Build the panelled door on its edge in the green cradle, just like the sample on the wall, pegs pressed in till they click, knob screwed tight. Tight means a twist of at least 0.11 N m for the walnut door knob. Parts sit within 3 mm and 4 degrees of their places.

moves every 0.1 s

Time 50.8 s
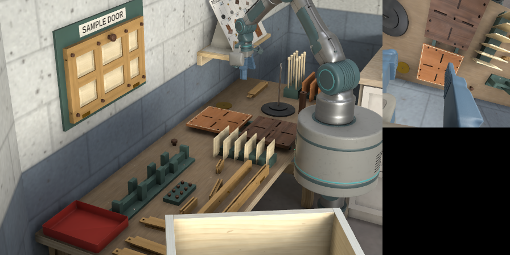C525 R562754924500600500455500411090e604633859

R501498498500500500460
R500497492500500500460
R499494483500500500460
R498488465
R497482447500500500462
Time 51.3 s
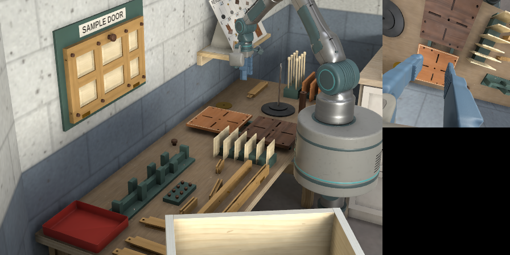C525 R561752914500600500455500411050e604629854

R496478435
R496477431
R496477430
R496478430
R496478430
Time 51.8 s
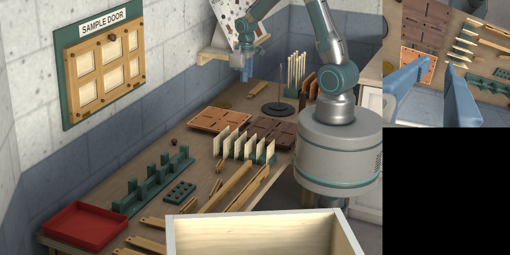C525 R559740878500600501455501411036e610614831

R496477430
R496477431499500500500
R496478432
R497482444
R498487461
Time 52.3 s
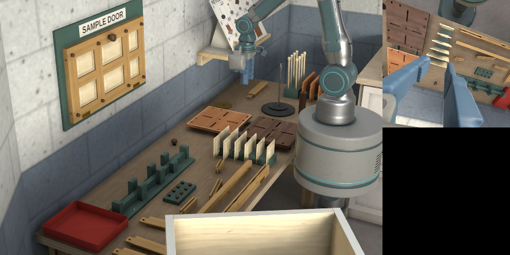C525 R556730845500600502455501411036e621607811

R499493479
R499497492
hold
hold
hold
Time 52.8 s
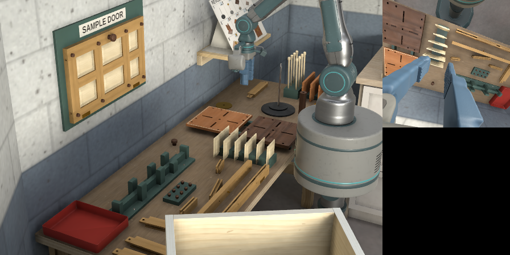C525 R556729842500600500455500411036e623606809

hold
R501498499
R501497499
hold
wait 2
R502501499
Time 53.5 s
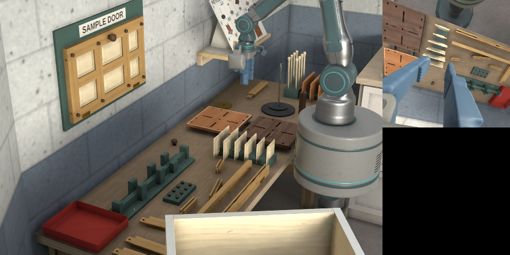C525 R556729842500600500455500411036e623606809

R502504499e499505500
R501509499e499511500
R501514500e499517500
R501518500e499520500
R501522500e498522501
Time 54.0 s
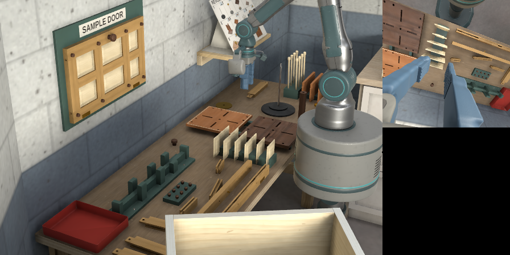C525 R556735842500600500455500411036e623612809

R501526499e495523502
R501524499e496522502
R501521499e498521501
R501519500e499521500
R501520500e499522500
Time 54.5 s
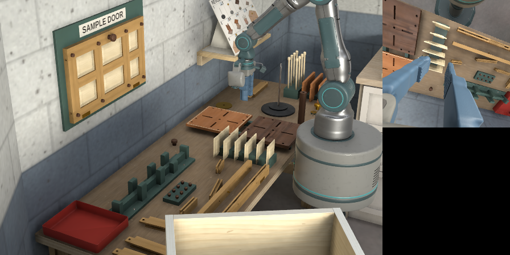C525 R556748842500600500455500411036e622624809

R501520500e499522500
R501519499e500521500
R501520499e499521500
R501520499e499521500
R501521500e498521501
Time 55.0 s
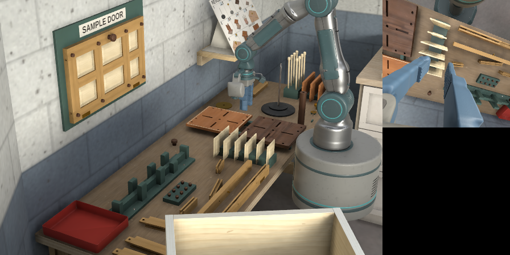C525 R556759842500600500455500411036e622635809

R501519500e499521500
R501520500e499521500
R501518499e500521500
R501519499e500521500
R501520500e499522500
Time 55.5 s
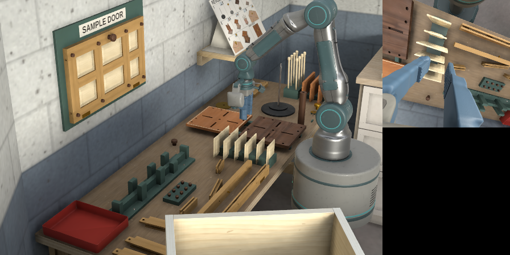C525 R556770842500600500455500411036e622646809

R501522500e498522501
R501520500e499521500
R501519499e499521500
R501518499e500521500
R501519500e499521500
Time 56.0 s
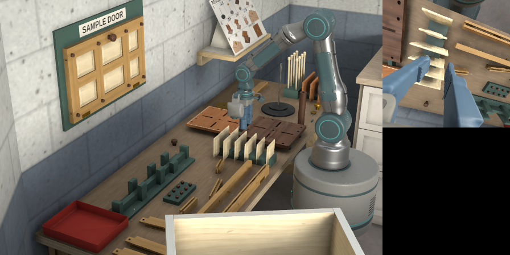C525 R556781842500600500455500411036e622657809

R501517500e500521500
R501513500e502520499
R500507499e502513499
hold
R500500500
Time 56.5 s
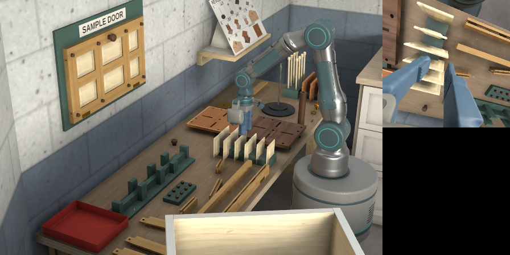C525 R556787842500600500455500411036e624665808

hold
hold
hold
R501501490500495500500
R500503478500489500500
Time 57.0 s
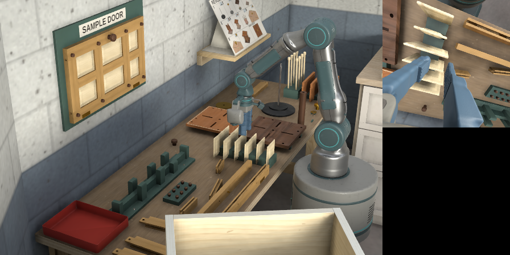C525 R556788841500600500457500410036e623665808

R498507461500479500500
R497510447500471500500
R496511437500466500500
R496511434499465500500
R497511434499464500500
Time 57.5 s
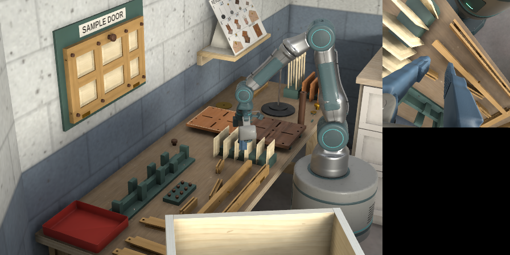C525 R554793813500600501507501400036e623664802

R497511434498464500500
R497512433498464500500
R496512433498464500500
R496512434498464500500
R496512436498466500500
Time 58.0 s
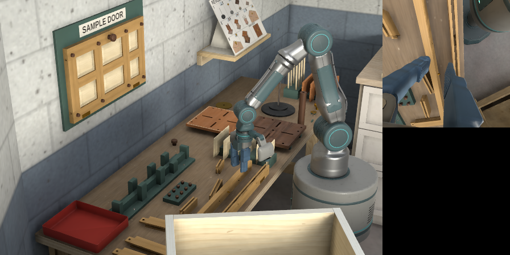C525 R551800779500600502567501426036e615666792

R497513445498471500500
R498514458498477500500
R500514477498487500500
R500511492
R501505500
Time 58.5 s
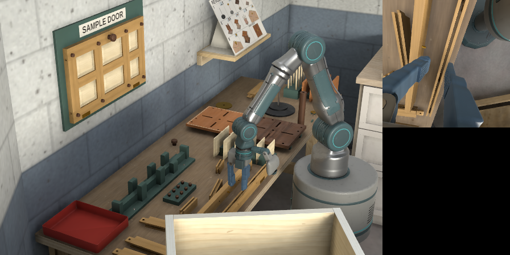C525 R550807760500600501588500452036e607670784

R501501501
hold
R501499500500500500500
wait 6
R501499501
hold
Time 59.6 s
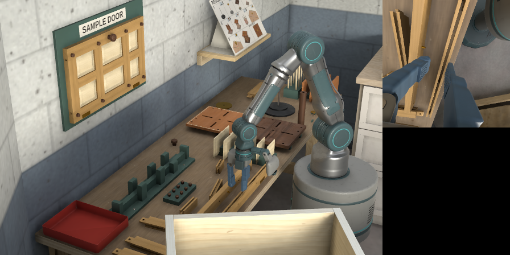C525 R550808760500600500588500452036e606670784

hold
hold
R504504500
R507510499
R507517498
R505520499500500501500
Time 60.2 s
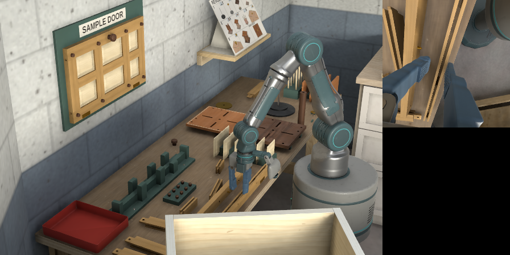C525 R551812760500600500588500452036e604672782

R503522500
R501521500
R499515501
R499507502
R499501502
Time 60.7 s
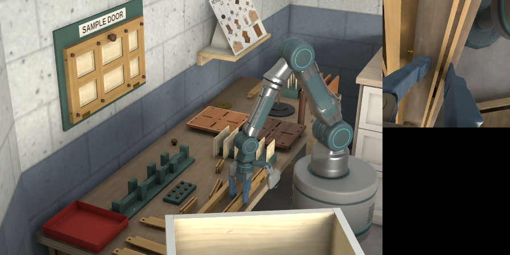C525 R551821760499600500588501452036e597676779

hold
hold
R501499500500500500464
hold
hold
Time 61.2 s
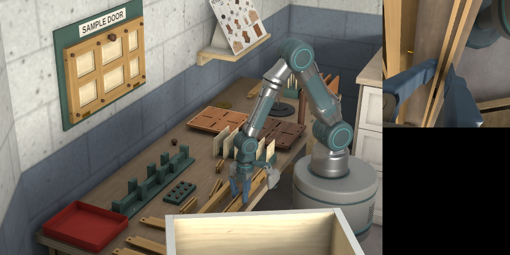C525 R551822760500600500588500452019e596676779

hold
hold
hold
R501487500
R501473500
R498460502
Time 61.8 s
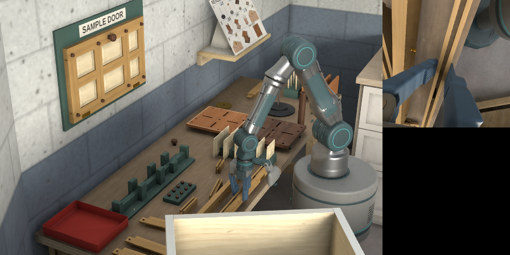C525 R551817760500600500588500452019e600673781

R494453505
R479450512
R466450519
R461454521
R466460519
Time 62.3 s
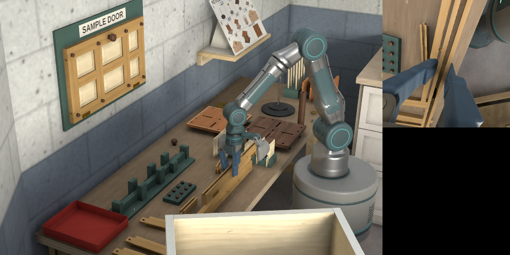C525 R539792767500600500588500452019e610668789

R480476511
R494490504
hold
hold
B500501500
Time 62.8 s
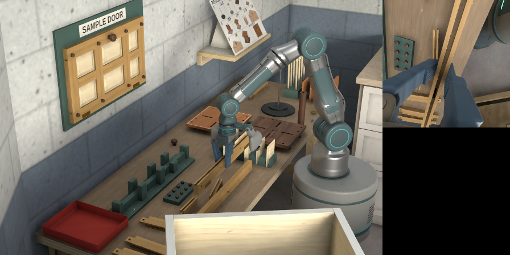C525 R534786770500600500588500452019e610668790

B503508500
B509522500
B515537501
B518546501
B519548501
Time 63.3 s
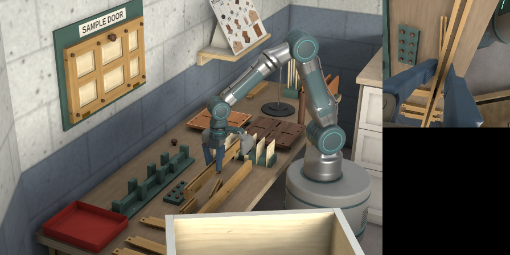C525 R523787760500600500588500452019e599668780

B517545501
B513535501
B508520500
hold
hold
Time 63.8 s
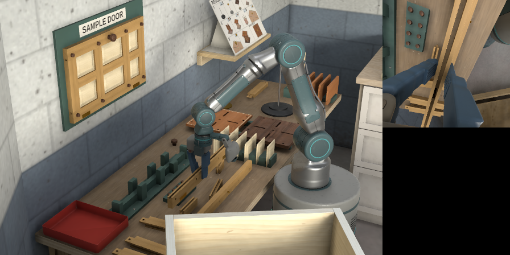C525 R511786749500600500588500452019e587668770

hold
hold
hold
hold
R501498501
hold
